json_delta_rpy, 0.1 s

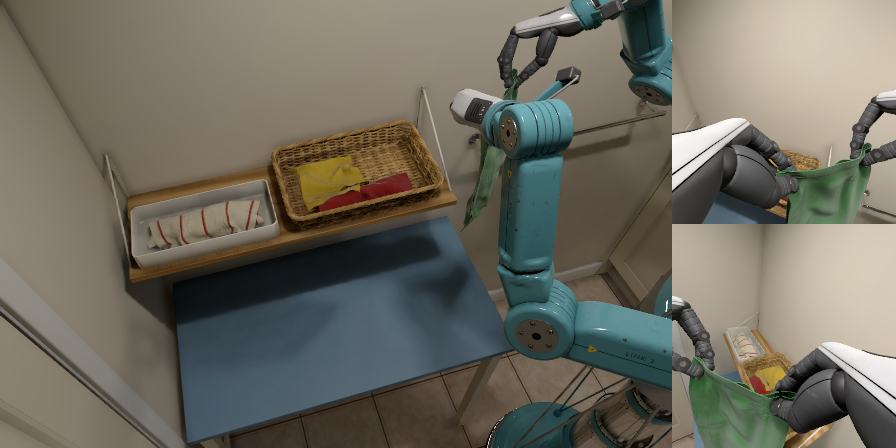R 529 -39 825, 0 49 -87, 100 0 -1, 0, tips 15 44 122, 22 53 125, 6 54 125. L 529 78 826, 0 -67 -74, -100 1 0, 0, tips 16 -42 123, 21 -54 125, 3 -48 122. Base. Camera 337 738 1386, 38 -48 -79, -81 -58 -3

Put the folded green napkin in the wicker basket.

{"base": {"forward": 2.0, "left": 11.1, "turn_left": -1.0}}
